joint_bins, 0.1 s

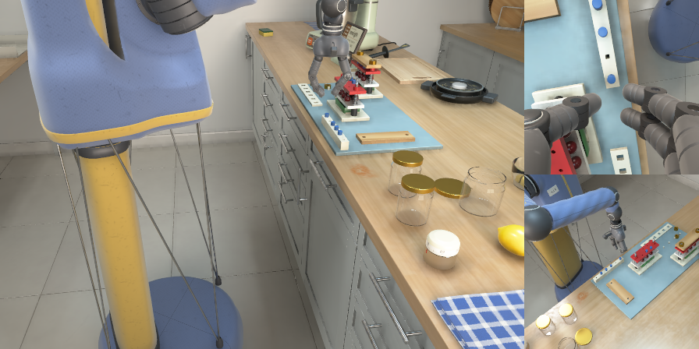R joints 114 28 -116 127 -67 8 36, 588 -80 1052, 1 0 -100, -86 50 -1, 22, tips 0 -23 177, 15 21 178, -15 21 178. Torso joints 777. Base. Camera -206 -1273 1518, 37 79 -48, 91 -42 0

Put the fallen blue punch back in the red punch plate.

127 128 127 128 128 127 126 37 128 128 128 128 128 128 128 128 128 128 128 128 128
